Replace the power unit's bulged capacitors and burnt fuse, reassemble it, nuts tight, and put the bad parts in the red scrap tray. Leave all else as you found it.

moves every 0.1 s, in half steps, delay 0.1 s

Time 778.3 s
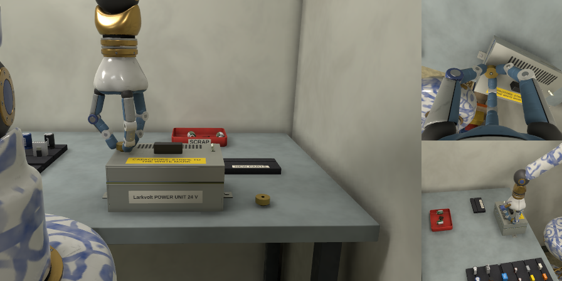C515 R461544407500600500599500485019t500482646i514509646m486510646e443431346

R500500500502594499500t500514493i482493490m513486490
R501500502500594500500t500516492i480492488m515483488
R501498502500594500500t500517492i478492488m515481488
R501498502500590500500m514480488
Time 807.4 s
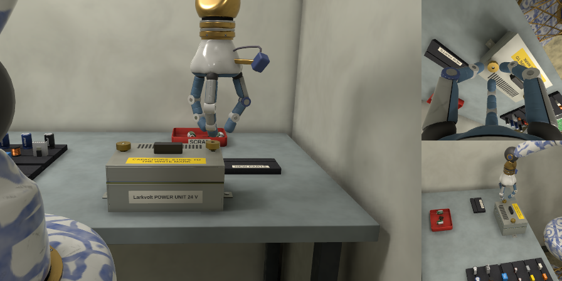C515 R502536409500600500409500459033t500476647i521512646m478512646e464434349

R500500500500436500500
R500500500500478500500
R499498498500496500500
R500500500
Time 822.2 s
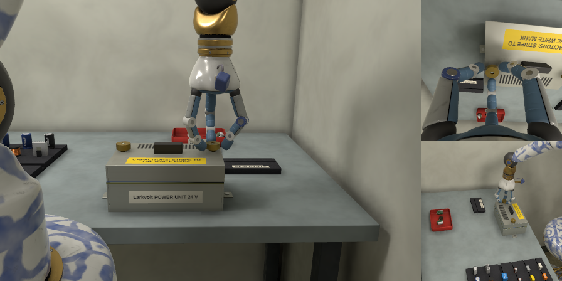C515 R501543409500600500405500530031t500476646i521512647m480512646e463435353

R500502500500400500500
R500502500500438500500
R500500500500478500500
hold
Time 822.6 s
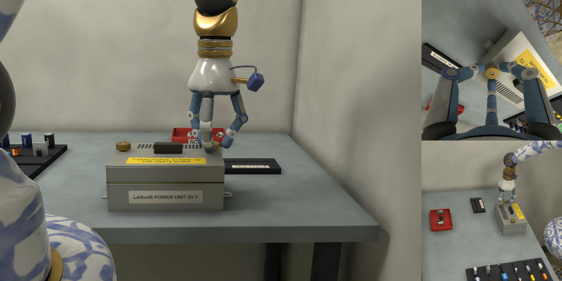C515 R501544409500600500404500472031t500476646i521512647m480512646e465435352

R500500500
Rt500503500i497498499m501499500
Rt500505500i495497499m503498500
Ri495497500m503498501
R500500500500504500500t500505500i496498500m503498500
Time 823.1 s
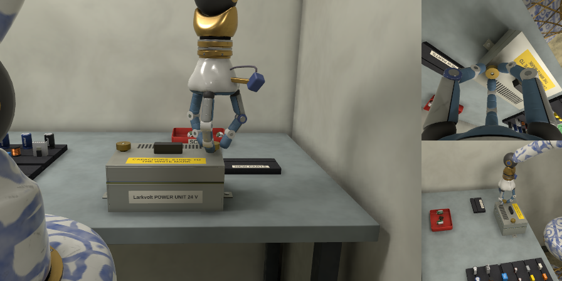C515 R501544409500600500404500472026t500480647i518510646m482511646e465435352

R500500500500512500500t500505500i501500500m504498500
R500500500500548500500t500499500m504497500
R500500500500588500500t500502499i497499499m501499500
R499500498500606500500t500506497i489495496m506496496
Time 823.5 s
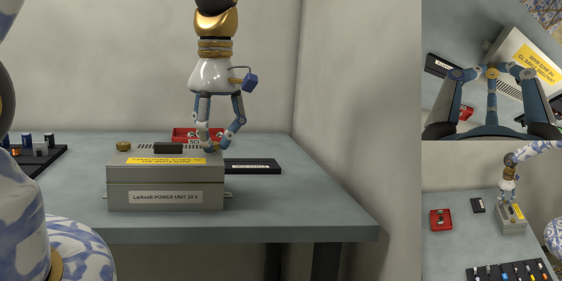C515 R501544409500600500400500498023t500481647i519510647m484510647e465435352

R500500500500608500500t500512495i484492493m512492493
R500500500500608500500t500515493i483491491m516490490
R500498500500608500500
R500498500500608500500i484491491
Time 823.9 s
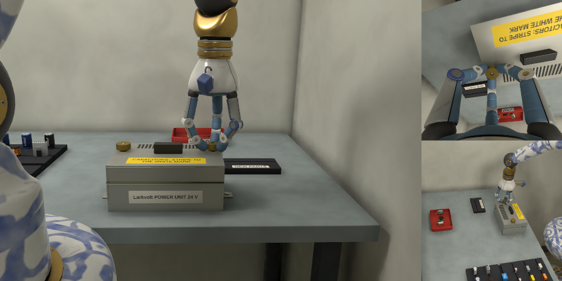C515 R501544409500600500430500572019t500483646i516509646m485509646e462435354

R498498501500608500500t500513494
R498498501500608500500m514491492e480502513
R498498501500608500500
R498498501500608500500
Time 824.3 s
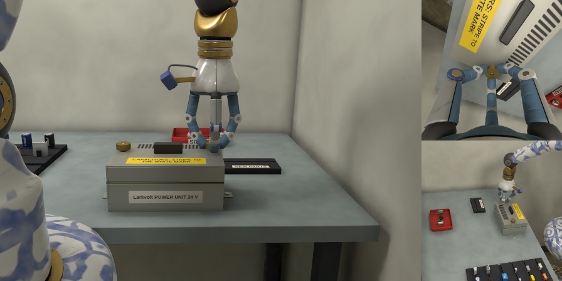C515 R501544409500600500505500600019t500483646i516509646m485508646e459436356

R498498501500608500500
R498498501502610499500
R499498503502610499500
R499498503500608500500i485490492
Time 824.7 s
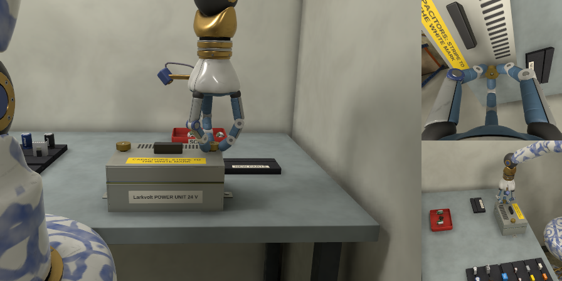C515 R501544409500600500577500564019t500483646i515509646m484508646e455436359

R499498503500608500500
R499498503500608500500
R501498502500608500500e474508519
R501498502501608497500
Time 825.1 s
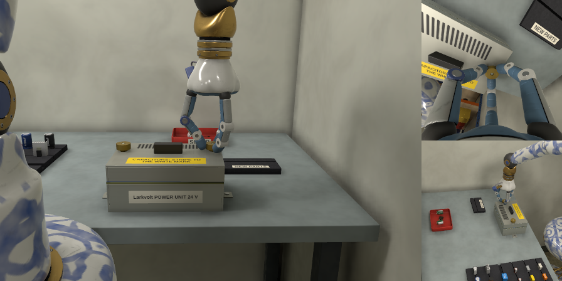C515 R501544409499600500599501487019t500483646i515509646m484508646e452437362

R501498502501608497500
R501498502500608500500
R501498502500608500500
R501498502500608500500
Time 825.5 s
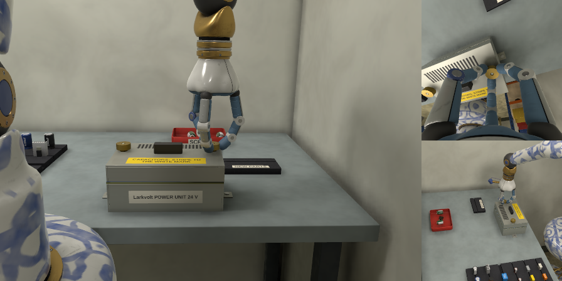C515 R501544409500600500558500419019t500483646i516509646m484509646e446440366

R501498502502608499500
R500500500499608498500i485489491m515490491
R500498500500602500500
R500498500500562500500
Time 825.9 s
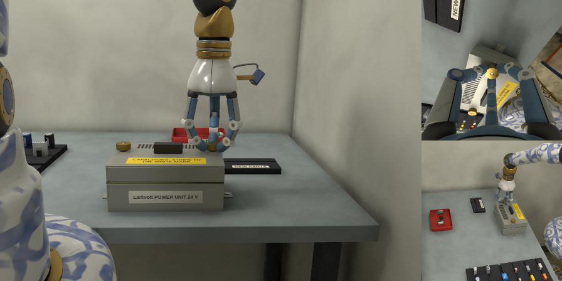C515 R501544409500600500481500402019t500483646i516509647m485509646e440443371

R502498499500522500500
Rt500511495i487491492m512492493
Rt500509496i489492494m509493495
Rt500507497i491494496m508494496
R500498500500496500500t500503499i497498499m503498499
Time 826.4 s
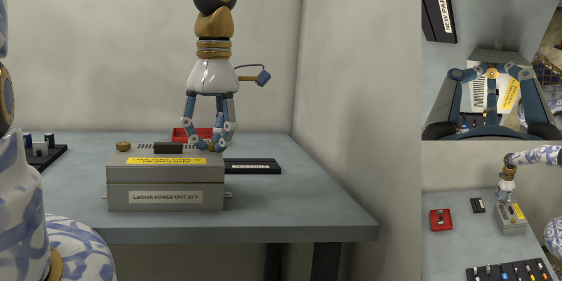C515 R501544409500600500462500407019t500483647i516509647m485508646e438445372

R500498500500486500500t500500499i501500500m500501500
R502498499500446500500t500499500i501500500m499501500e510492490
R502496499500404500500t500498499i501500499m499501499
R500496500500386500500t500498500i502501499m499501499
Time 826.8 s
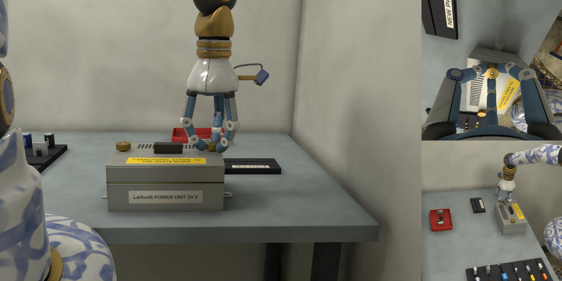C515 R501544409500600500481500402023t500481647i518510647m483509647e439444371

R500496500500384500500t500495500i504502500m497502500
R500498500500384500500i503502500
R500500500500382500500
R500500500498382501500
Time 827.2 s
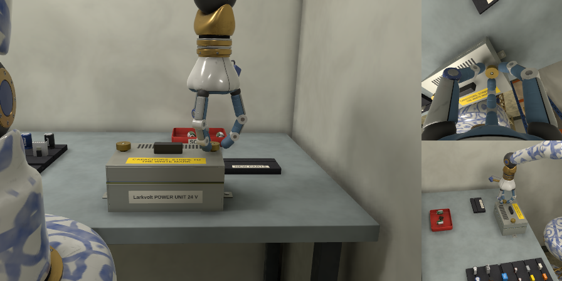C515 R501543409500600500563500422030t500477647i521511647m480511646e446439365

R500498500498384501500
R500500500500384500500
R500500500500382500500
R500500500500382500500
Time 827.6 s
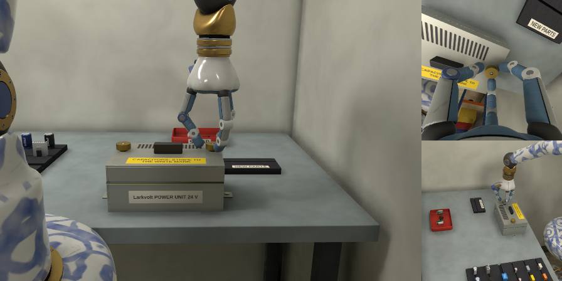C515 R501543409500600500600500500032t500476647i521512646m480511647e451437361

R500498500500384500500
R501500497498384501500
R500500500498384501500
R500500500500384500500e512498493
